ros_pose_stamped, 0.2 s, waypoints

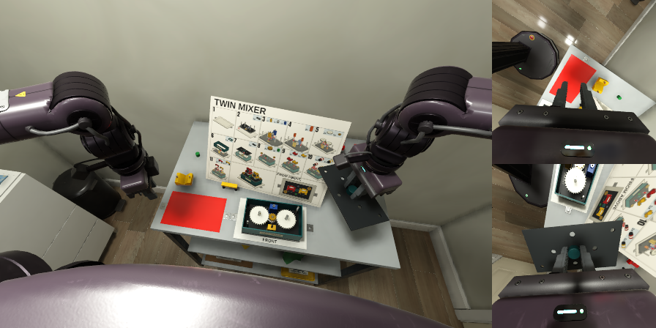R 413 -215 211, 1 -1 -100, 92 39 0, 22. L 340 297 192, 0 0 -100, 89 46 0, 24. Base. Head 9 56. Camera 126 12 688, 56 9 -83, 16 -99 0
right_pose: {position: {x: 0.4128, y: -0.2148, z: 0.2114}, orientation: {x: 0.552, y: 0.834, z: -0.001, w: 0.004}}
right_gripper: {position: 0.0223}
left_pose: {position: {x: 0.3396, y: 0.2972, z: 0.1915}, orientation: {x: -0.518, y: -0.856, z: -0.001, w: 0.000}}
left_gripper: {position: 0.0241}
base: {forward: 0.0000, left: 0.0000, turn_left: 0.000}
head: {pan: 0.160, tilt: 0.969}

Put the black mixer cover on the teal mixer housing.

right_pose: {position: {x: 0.4020, y: -0.1969, z: 0.2019}, orientation: {x: 0.489, y: 0.873, z: -0.001, w: 0.004}}
right_gripper: {position: 0.0000}
left_pose: {position: {x: 0.3394, y: 0.2974, z: 0.1915}, orientation: {x: -0.518, y: -0.856, z: -0.001, w: 0.000}}
head: {pan: 0.157, tilt: 0.969}
